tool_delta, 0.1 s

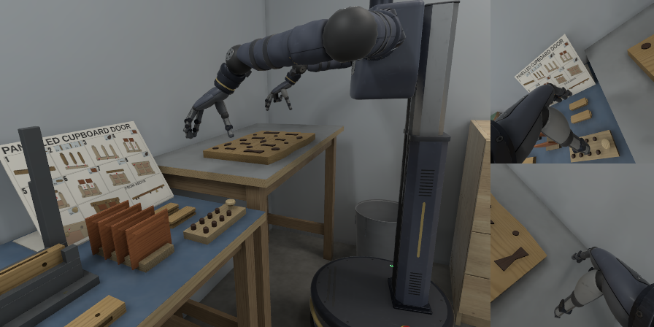R 162 160 1582, 0 100 0, -95 0 30, 96, tips 15 -13 123, 23 105 125, 6 106 125, -9 40 66, -21 39 60. L -106 152 877, 0 100 -1, 95 0 -31, 96, tips 15 13 122, 21 -106 124, 4 -107 125, -13 -106 121, -28 -104 102. Base. Camera 1133, -1 27 96, 100 5 0

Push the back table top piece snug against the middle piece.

done
